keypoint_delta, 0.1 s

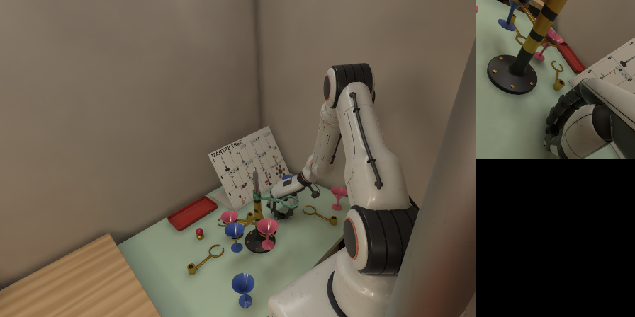R 126 768 858, -3 100 5, -97 -4 23, 18, tips 21 46 176, 33 84 179, 9 86 177, -15 61 80, -31 59 73. Base. Camera 790, -4 48 88, 100 9 0

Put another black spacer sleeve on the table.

R500504499484499503512500496t500505498i500496499m500497499r500500500l501500500 B500500500
